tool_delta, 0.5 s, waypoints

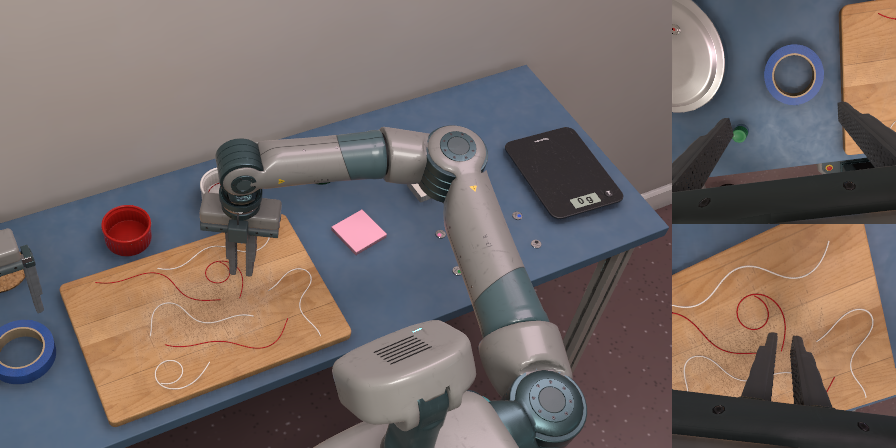R -71 1390 1037, 0 100 0, 100 0 -8, 17. L -442 1293 847, 0 100 0, 90 0 44, 128. Camera 1463, 5 77 63, 100 -7 0

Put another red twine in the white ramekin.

R489502545500500501500 L500500500500500500500
